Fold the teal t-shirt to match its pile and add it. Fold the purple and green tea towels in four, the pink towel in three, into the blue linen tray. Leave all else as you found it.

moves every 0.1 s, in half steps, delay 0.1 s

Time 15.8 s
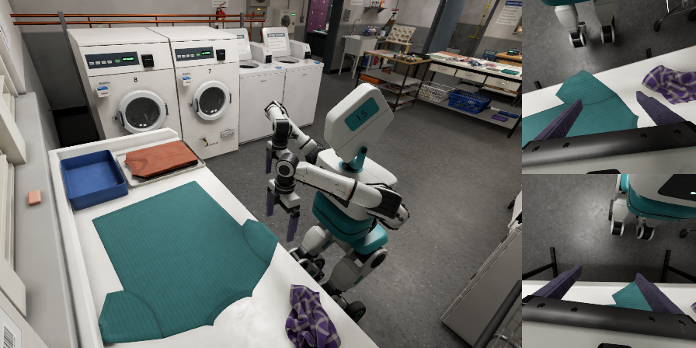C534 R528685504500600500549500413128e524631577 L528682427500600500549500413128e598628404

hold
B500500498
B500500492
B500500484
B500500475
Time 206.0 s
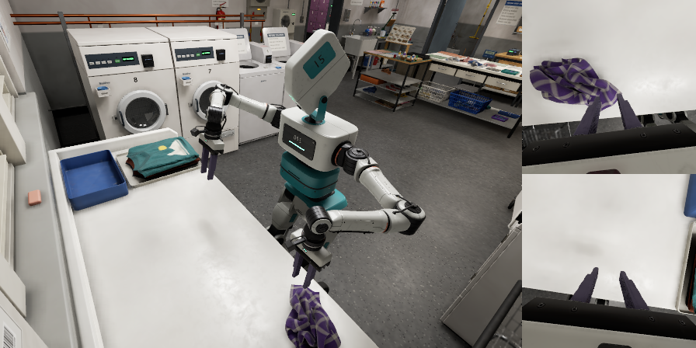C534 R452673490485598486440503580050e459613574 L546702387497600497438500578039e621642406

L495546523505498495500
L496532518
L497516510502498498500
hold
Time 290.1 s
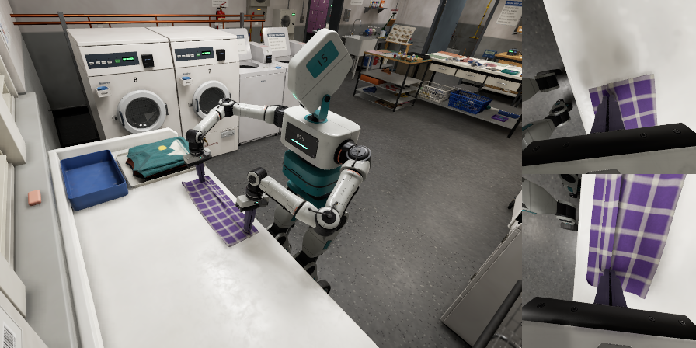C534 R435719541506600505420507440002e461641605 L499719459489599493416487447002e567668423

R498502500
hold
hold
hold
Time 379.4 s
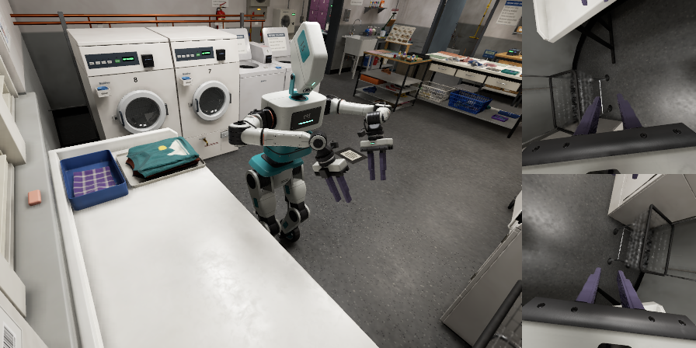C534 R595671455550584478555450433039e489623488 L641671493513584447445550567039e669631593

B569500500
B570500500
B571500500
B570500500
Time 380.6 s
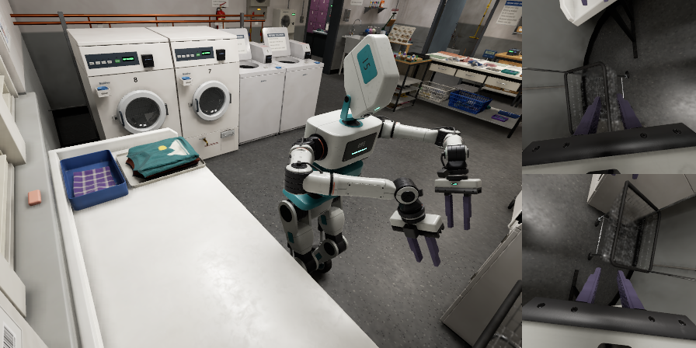C534 R644672387550584478555450433039e538623420 L691671425512584447445550567039e718631525

B527500500
B519500500
B511500500
B504500499
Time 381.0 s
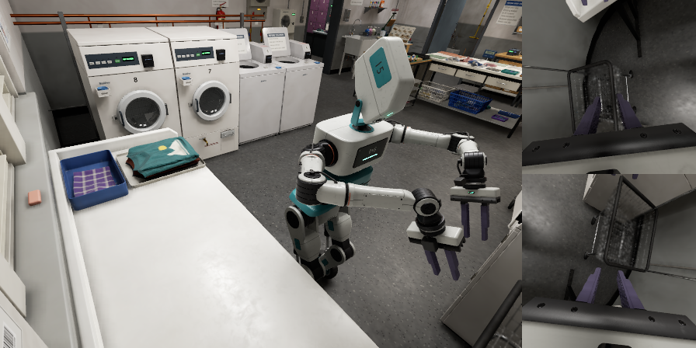C534 R651672377550584478555450433039e545623410 L697672416512584447445550567039e725631515

B501500496
B502500490
B504500484
B507500477
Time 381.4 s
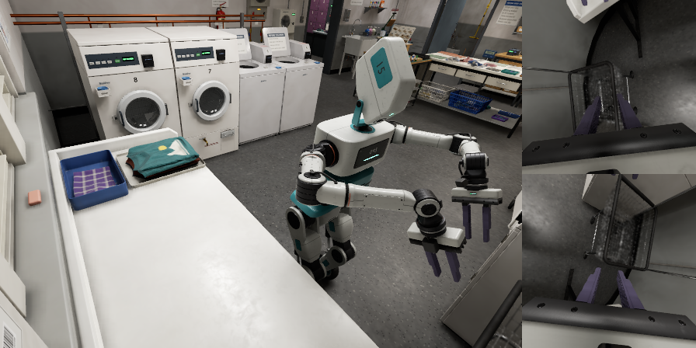C534 R651671376549584478555450433039e544623410 L697671414512584447446550567039e726631512

R498500500 B509500472
L498500498 B510500466
R498500498 B511500461
B512499455
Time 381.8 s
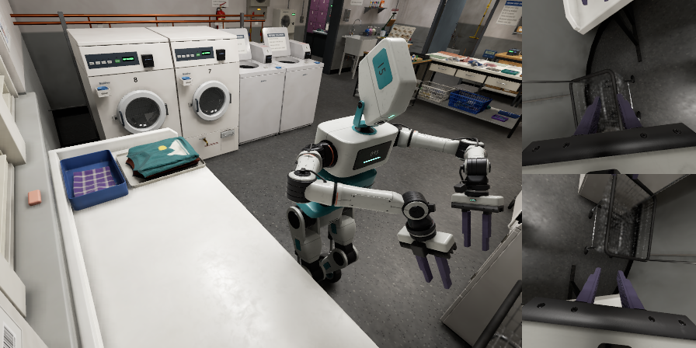C534 R639671369547584473549450428039e537623412 L689671403507584446452550572039e726631499

B514499450
B515499446
B517499441
B518499437
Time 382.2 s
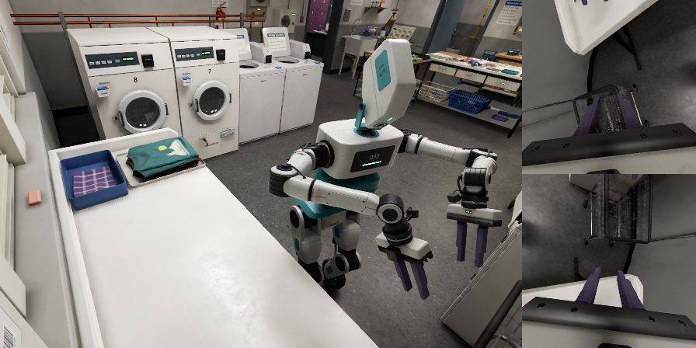C534 R617671360543584467537450422039e523623419 L672671386499584446463550578039e723631476

R498500500 L498500500 B519499433
B519499429
B520499426
L498500500500502500500 B521498424
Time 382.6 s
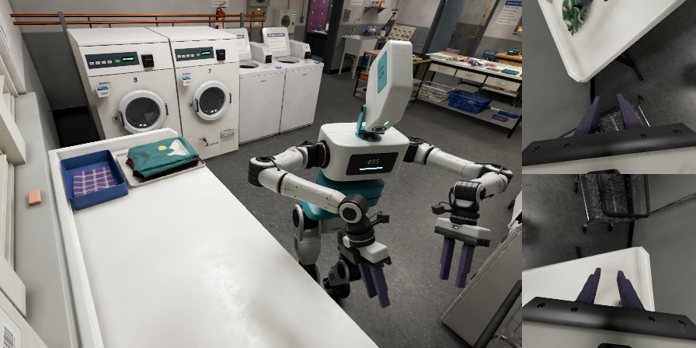C534 R587671354535584459521450416039e506623430 L646671368488584447479550584039e714631446

B522498421
B523498419
B523499417
B524499416
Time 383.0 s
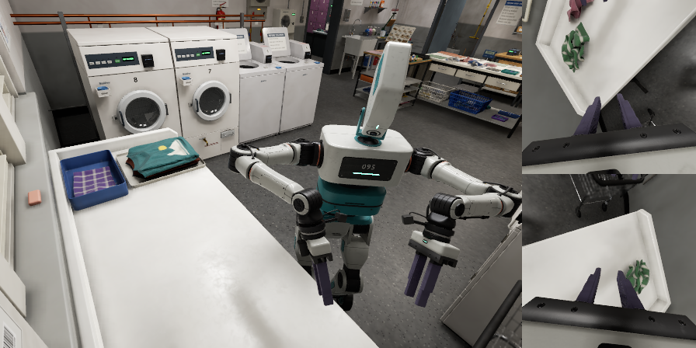C534 R551671354524584451500450413039e490623448 L611671354476584452501550587039e695631414

R500500502 B524498415
B524498415
B523498415
B523498416
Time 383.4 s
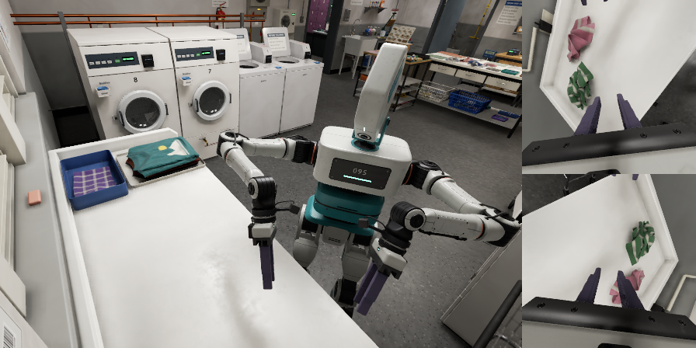C534 R513671365511584447478450416039e478623470 L571672349464584460523550584039e668631385

R500500500 B523498417
B523498418
B523498419
B522499422
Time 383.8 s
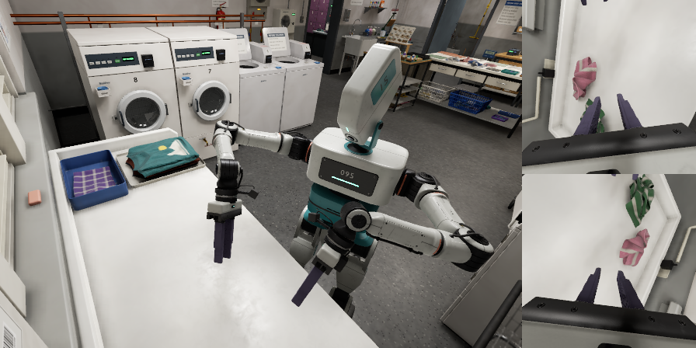C534 R479671384497584446458450424039e472623495 L531671354455584470543550575039e634631364

B521499425
L502498500 B520499428
B519499431
R500500500 B518499435
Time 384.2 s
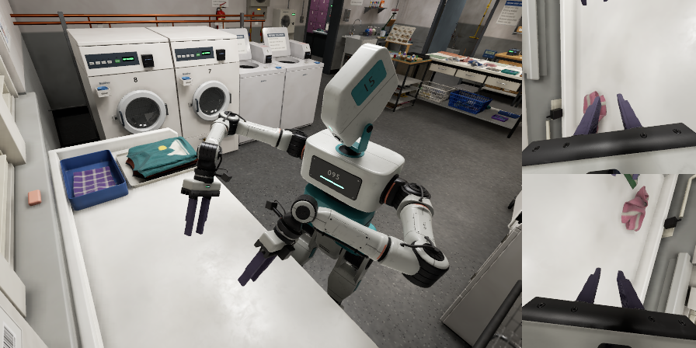C534 R454671408485584448442450436039e472623518 L498671367449584481559550563039e600631353

B517499439
B516499443
B515499448
R500500498 L500500498 B513499453
